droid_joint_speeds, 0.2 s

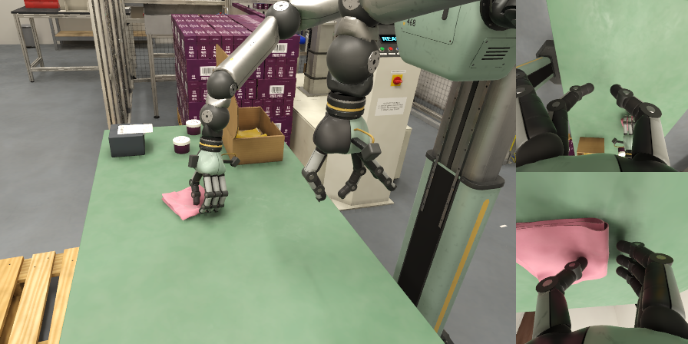R joints 75 8 -114 50 -42 7 23, 669 -34 24, 18 25 -95, -45 88 14, 43, tips 0 -31 145, 23 30 147, 0 30 146, -23 30 147. L joints 115 52 -125 115 -71 8 -30, 474 296 240, -1 1 -100, 100 1 -1, 24, tips 0 22 145, 23 -103 129, 0 -20 147, -23 -102 129. Torso joints 894. Base. Camera 763 814 587, -24 -84 -48, -97 25 4

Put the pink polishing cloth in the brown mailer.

[0.07, -0.06, -0.11, 0.15, -0.13, 0.09, -0.23, 0.66, 0.000, 0.000, 0.000, 0.000, 0.000, 0.000, 0.000, 0.000, 0.000, 0.000, 0.000, 0.000, 0.00, 0.00, 0.00, 0.00, 0.00, 0.00, 0.00, 0.81, 0.000, 0.000, 0.000, 0.000, 0.000, 0.000, 0.000, 0.000, 0.000, 0.000, 0.000, 0.000, 0.000, 0.000, 0.000, 0.00]
